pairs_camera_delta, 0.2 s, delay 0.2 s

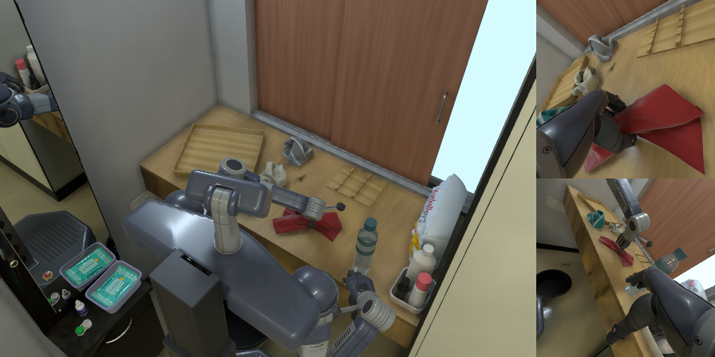R 250 364 1460, -2 53 85, -12 -84 53, 96, tips 15 -12 123, 21 105 125, 4 106 125, -13 107 122, -28 104 102. L 159 161 1823, 2 69 72, 11 71 -69, 38, tips 15 -22 124, 21 -75 125, 4 -74 125, -12 -69 122, -27 -71 109. Base. Camera 2235, -1 -70 -72

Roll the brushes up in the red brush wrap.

R: position x=+0 y=+0 z=+0 thumb thumb_x=+0 thumb_y=+0 thumb_z=+0 index index_x=+0 index_y=+1 index_z=+0 middle middle_x=+0 middle_y=+0 middle_z=+0 ring ring_x=+0 ring_y=+0 ring_z=+0 little little_x=+0 little_y=+0 little_z=+0 | L: position x=-4 y=+1 z=+0 rotation rx=-0.2 ry=-7.6 rz=-7.7 grip=-1 thumb thumb_x=+0 thumb_y=-1 thumb_z=+0 middle middle_x=+0 middle_y=-1 middle_z=+0 ring ring_x=+0 ring_y=+0 ring_z=+0 little little_x=+0 little_y=-1 little_z=+0 | base forward=+0 left=+0 turn_left=+0.0
